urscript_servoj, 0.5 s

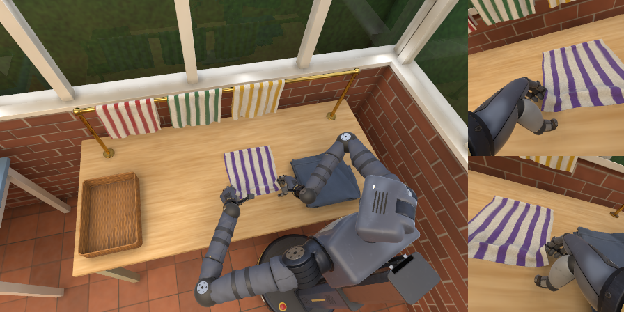R joints 76 17 -111 126 28 -100 154, 412 -5 32, 20 32 -93, 84 -54 0, 55, tips 15 11 124, 21 82 125, 4 82 125, -13 81 121, -28 85 109. L joints 36 67 -58 120 46 -45 62, 480 208 32, -2 -38 -93, -100 5 0, 55, tips 15 -12 124, 21 -83 126, 4 -81 125, -13 -82 122, -28 -84 109. Torso joints 661. Base. Camera 99 494 1273, 41 -28 -87, -51 -86 3
servoj([1.3350, 0.3042, -1.9330, 2.1935, 0.4945, -1.7442, 2.6893]) # right
rq_move(108) # right
set_thumb([0.015, 0.011, 0.124]) # right
set_index([0.021, 0.082, 0.125]) # right
set_middle([0.004, 0.082, 0.125]) # right
set_ring([-0.013, 0.081, 0.121]) # right
set_little([-0.028, 0.085, 0.109]) # right
servoj([0.6354, 1.1611, -1.0076, 2.0958, 0.8027, -0.7861, 1.0812]) # left
rq_move(108) # left
set_thumb([0.015, -0.012, 0.124]) # left
set_index([0.021, -0.083, 0.126]) # left
set_middle([0.004, -0.081, 0.125]) # left
set_ring([-0.013, -0.082, 0.122]) # left
set_little([-0.028, -0.084, 0.109]) # left
set_torso([0.661])
set_base([0.000, 0.000, 0.0000])

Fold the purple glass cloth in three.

servoj([1.3612, 0.3446, -1.9476, 2.2871, 0.5026, -1.7845, 2.7081]) # right
rq_move(106) # right
set_index([0.021, 0.083, 0.125]) # right
set_middle([0.004, 0.083, 0.125]) # right
set_ring([-0.013, 0.083, 0.121]) # right
servoj([0.6478, 1.2404, -0.9987, 2.0950, 0.9001, -0.7386, 1.0036]) # left
rq_move(107) # left
set_thumb([0.015, -0.011, 0.125]) # left
set_index([0.021, -0.082, 0.126]) # left
set_middle([0.004, -0.083, 0.125]) # left
set_ring([-0.013, -0.083, 0.122]) # left
set_base([0.000, 0.000, 0.0001])
